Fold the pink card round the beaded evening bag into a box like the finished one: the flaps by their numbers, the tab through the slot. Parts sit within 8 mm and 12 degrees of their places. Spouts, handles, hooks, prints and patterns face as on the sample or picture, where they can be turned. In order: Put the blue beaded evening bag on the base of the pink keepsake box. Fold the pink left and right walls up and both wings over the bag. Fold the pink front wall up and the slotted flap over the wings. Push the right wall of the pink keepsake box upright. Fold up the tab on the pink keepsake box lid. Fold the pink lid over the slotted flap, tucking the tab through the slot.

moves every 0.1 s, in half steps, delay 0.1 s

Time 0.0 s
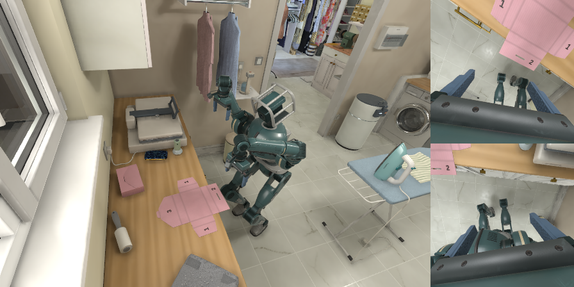C538 R520677545501600500440501580110e525653613 L538701440501600500440500580110e608665456

hold
R500496500 L500496500
R500488500e500488500 L500488500e500488500
R500476500e500474500 L500476500e500474500
R500464500e498462501 L500464500e502462499
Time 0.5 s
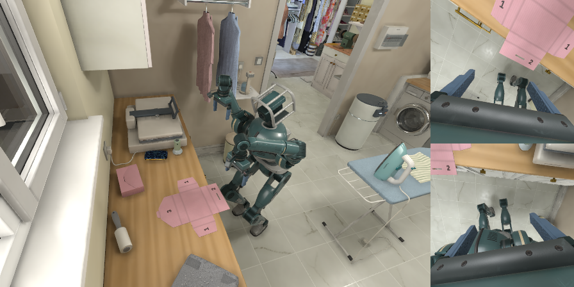C538 R519675545501600500440501580110e525652613 L538699440501600500440500580110e608664456

R500456500e500456500 L500454500e500456500
R500446500e502452496 L500446500e497454502
R500446500e502454496 L500446500e497454502
R500452500e499456498 L500452500e498456501
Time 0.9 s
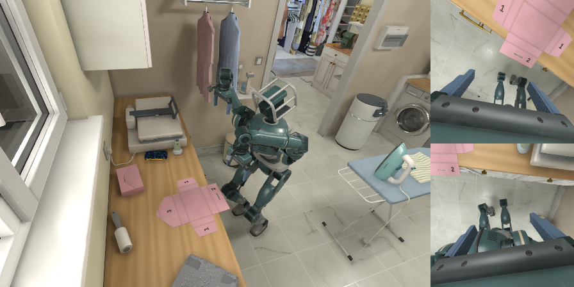C538 R519665545501600500440501580110e525643613 L538689440501600500440500580110e608655456

R500458500e500456500 L500458500e500456500
R500458500e500458500 L500458500e500456500
R500456500e500458500 L500456500e500456500
R500456500e500458500 L500456500e500458500
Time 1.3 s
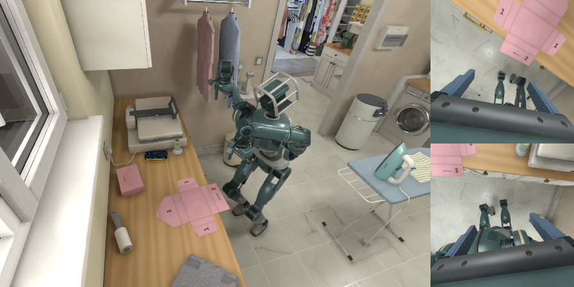C538 R520655545501600500440501580110e525634613 L538679440501600500440500580110e608646456

R500460500e500458500 L500460500e500458500
R500460500e500458500 L500460500e500458500
R500460500e498458501 L500460500e500458500
R500456500e500458500 L500456500e500458500
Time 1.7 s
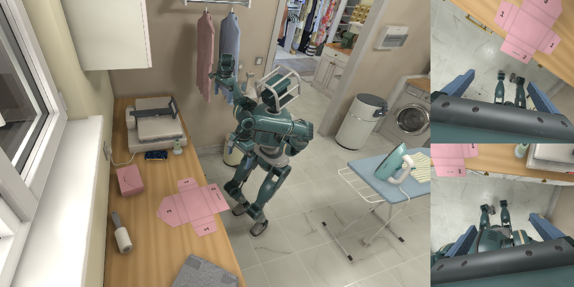C538 R519647545501600500440501580110e525625613 L538671440501600500440500580110e608637457

R500460500e500458500 L500460500e502458499
R500460500e501458502 L500460500e500458500
R500458500e500458500 L500460500e500458500
R500460500e498460501 L500460500e500460500
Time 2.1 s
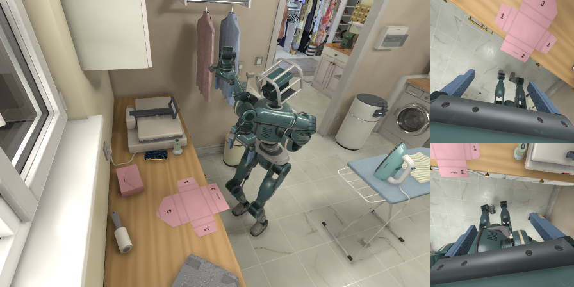C538 R520638545501600500440501580110e525617613 L538662440501600500440500580110e608628456

R500468500e498460504 L500468500e502460496
R500480500e498470507 L500480500e504470495
hold
hold
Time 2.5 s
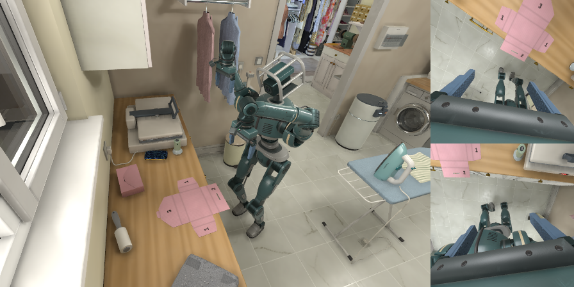C538 R520632545501600499440501580110e525608614 L538656440501600500440500580110e608620456

hold
hold
hold
L500498500 B502502501
B508506503
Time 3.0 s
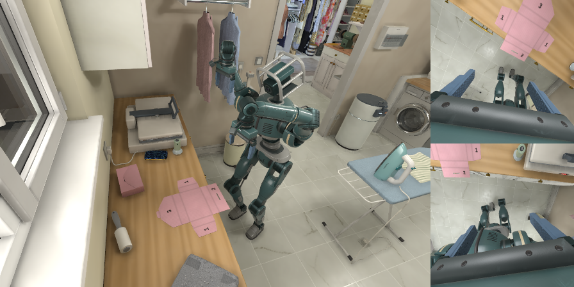C538 R520632545501600500440501580110e525608613 L538656440501600500440500580110e608620456

B516512506
B524518510
B532523513
B538528515
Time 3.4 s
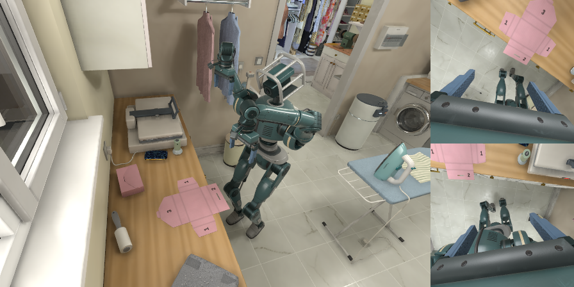C538 R517632535501600499439501579110e522608605 L538656430501600500438501579110e608620449

R499500498 B544532517
B547535519
B550538521
B551539521
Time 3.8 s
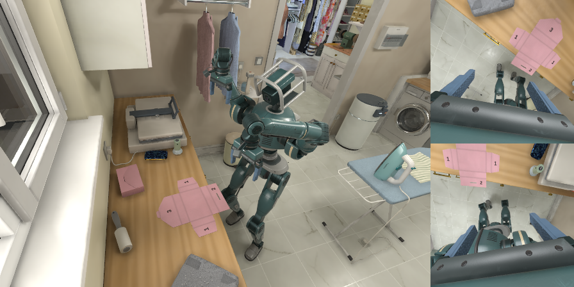C538 R512632508501600500435501576110e514608580 L538656405501600500434500575110e607620428

B551539521
B549537520
B546534518
B542531517
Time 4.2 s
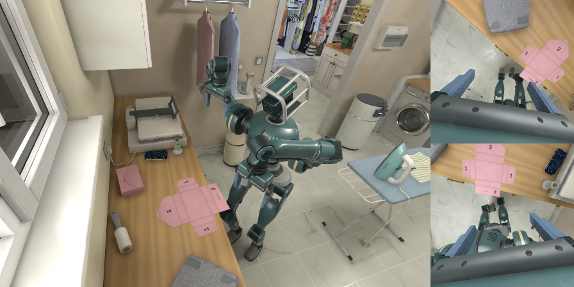C538 R508632473501600500430501571110e504608542 L541656372501600500429500571110e608620397

B537527515
B531523513
B524518510
B516512507
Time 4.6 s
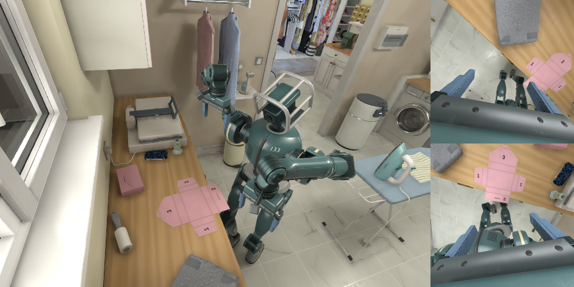C538 R507632453501600500427501568110e500608521 L543656353501600501427500568110e610620381

B508506503
hold
hold
hold
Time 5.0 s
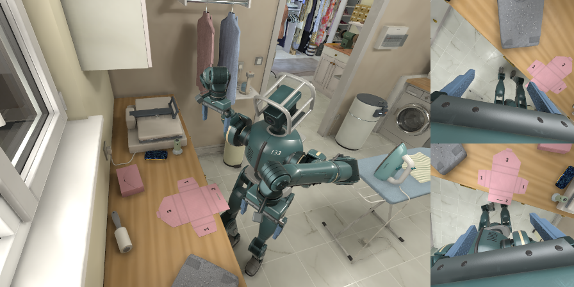C538 R507632450501600500427501568110e500608518 L544656350501600500426500568110e610620379

hold
hold
hold
hold
R492544506500506500500e468522514 L489532525500506500500e511512485
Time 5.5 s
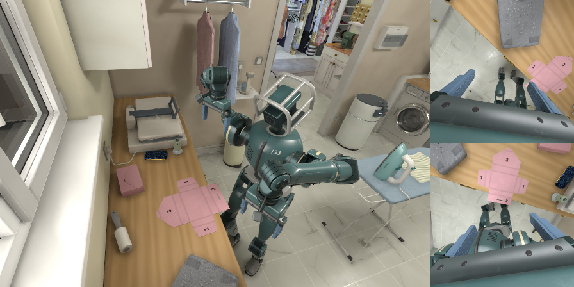C538 R507632451501600500427501568110e500608519 L544656351501600500426500568110e610620379

R485588513500512500500e441546524 L478566551500514500500e515518479
R477610519500514500500e434556531 L470582564500518500500
R472608523500516500500 L470580567500518500500
R472604526500516500500e446560535 L473580567500518500500
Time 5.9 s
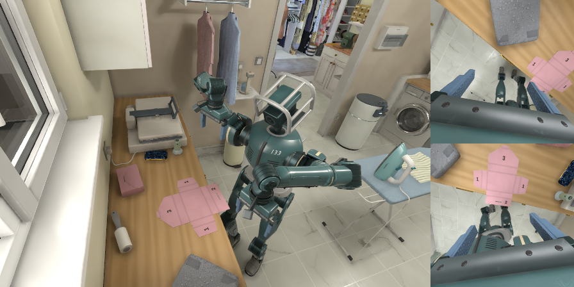C538 R504650453501600500432501574110e488618525 L539669361501600500433501574110e612623375

R470600530500516500500 L473582565501516502500
R463600534500514500500 L471582566501516502500
R460596540500514500500 L471580566501518502500e473510497
R456592545500514500500 L471580566500518500500
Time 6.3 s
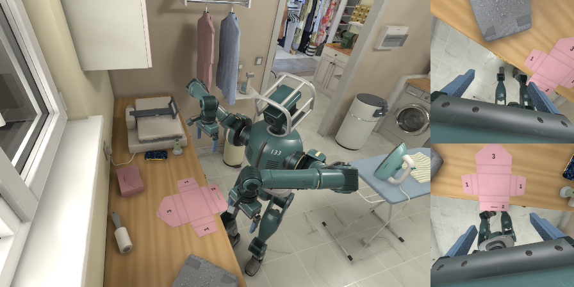C538 R497671460501600500441500581110e479632533 L534686374501600500443500582110e608626374

R453586547500516500500e471584551 L473580565500518500500
R448582551500516500500 L473580565501518502500
R444578556500514500500 L473580565501516502500
R441570561500514500500 L473580565498516501500
